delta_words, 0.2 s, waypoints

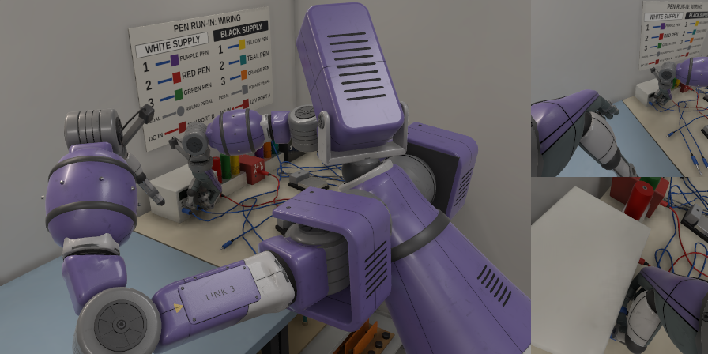R -224 631 1237, -40 86 -31, 59 50 64, 0, tips 16 36 105, 19 57 108, 6 44 63, -10 43 56. L -245 379 838, 37 87 33, 67 0 -74, 96, tips 15 12 123, 21 -106 124, 4 -106 125, -13 -107 122. Base. Camera 1456, -2 40 92, 100 5 0

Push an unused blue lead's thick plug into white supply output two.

R left 8 up 1 away 6 tipaway 0t505520488i505479485m500500500r500500500 L left 1 away 1 tipnear 1 B500500500
